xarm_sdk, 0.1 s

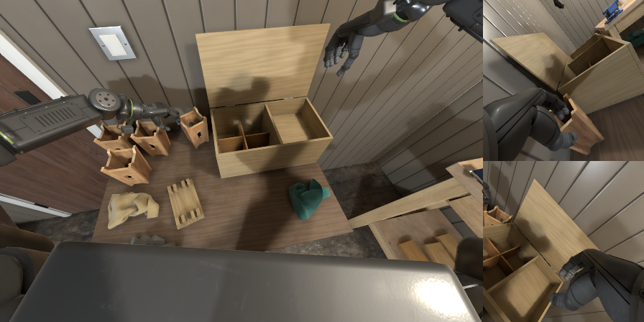R 543 -205 402, 0 0 -100, 92 40 0, 30, tips 13 18 104, 17 61 105, 4 61 105, -11 61 102, -23 63 92. L 547 284 176, 16 -21 -96, -58 77 -26, 30, tips 13 -18 104, 20 -61 105, 5 -60 106, -8 -34 56, -17 -33 50. Base. Head 3 57. Camera 123 4 612, 54 3 -84, 5 -100 0
right.set_servo_cartesian([543.3, -204.6, 401.8, 179.9, 0.0, 113.4])
right.set_gripper_position(321)
right.move_thumb(12.6, 17.9, 104.5)
right.move_index(17.3, 60.8, 105.0)
right.move_middle(3.7, 61.2, 105.2)
right.move_ring(-10.9, 61.2, 102.4)
right.move_little(-23.4, 63.1, 91.6)
left.set_servo_cartesian([547.1, 283.8, 175.6, -164.8, 0.1, -142.8])
left.set_gripper_position(320)
left.move_thumb(12.7, -17.5, 104.2)
left.move_index(19.7, -60.6, 105.0)
left.move_middle(5.1, -60.2, 105.5)
left.move_ring(-8.2, -33.6, 55.6)
left.move_little(-17.5, -32.8, 49.6)
base.move(0.0, 0.0, 0.0)
head.move(2.9, 57.4)

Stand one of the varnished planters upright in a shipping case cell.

right.set_servo_cartesian([543.2, -204.5, 401.9, 179.9, -0.1, 113.5])
right.set_gripper_position(319)
right.move_thumb(12.6, 18.2, 104.4)
right.move_ring(-10.8, 60.8, 102.3)
right.move_little(-24.3, 63.5, 91.8)
left.set_servo_cartesian([553.1, 281.9, 176.6, -166.6, 0.1, -141.8])
left.set_gripper_position(325)
left.move_thumb(12.9, -17.6, 104.2)
left.move_index(19.7, -60.7, 104.9)
left.move_middle(5.0, -60.0, 105.3)
left.move_ring(-8.2, -33.4, 55.2)
left.move_little(-17.2, -32.7, 49.6)
base.move(-0.2, 0.1, 0.0)
